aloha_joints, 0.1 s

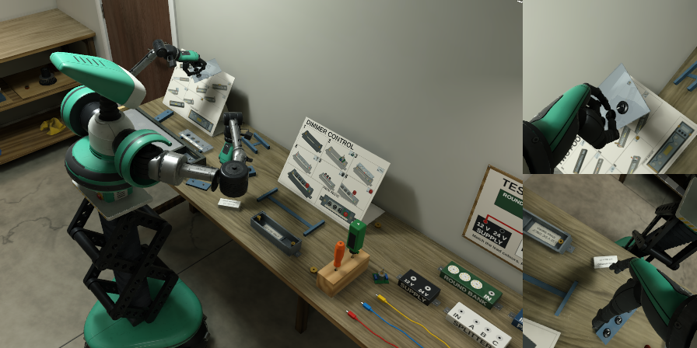R joints 86 60 -80 117 92 -106 -118, 401 -251 1013, 45 -16 -88, -89 0 -46, 96, tips 15 -12 123, 24 106 124, 6 107 126, -10 40 66, -21 39 60. L joints 54 48 -20 102 52 -75 4, 599 279 1167, 35 3 -94, -88 34 -32, 10, tips 18 -29 108, 18 -63 109, 6 -45 63, -10 -43 56, -22 -42 51. Torso joints 305. Base. Camera -596 -1443 2232, 53 57 -62, 74 -67 2
[0.945, 0.830, -0.352, 1.789, 0.908, -1.311, 0.064, 0.11, 0.018, -0.029, 0.108, 0.018, -0.063, 0.109, 0.006, -0.045, 0.063, -0.010, -0.043, 0.056, -0.022, -0.042, 0.051, 1.497, 1.052, -1.401, 2.038, 1.606, -1.846, -2.066, 1.00, 0.015, -0.012, 0.123, 0.024, 0.106, 0.124, 0.006, 0.107, 0.126, -0.010, 0.040, 0.066, -0.021, 0.039, 0.060, 0.305, 0.000, 0.000, 0.000]

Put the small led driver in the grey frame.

[0.946, 0.830, -0.352, 1.789, 0.908, -1.312, 0.064, 0.00, 0.021, -0.054, 0.093, 0.023, -0.040, 0.093, 0.006, -0.044, 0.063, -0.010, -0.043, 0.056, -0.021, -0.041, 0.051, 1.560, 1.064, -1.512, 2.055, 1.690, -1.920, -2.323, 1.00, 0.015, -0.013, 0.124, 0.024, 0.106, 0.124, 0.006, 0.106, 0.126, -0.010, 0.040, 0.066, -0.021, 0.039, 0.060, 0.304, 0.000, 0.000, 0.000]
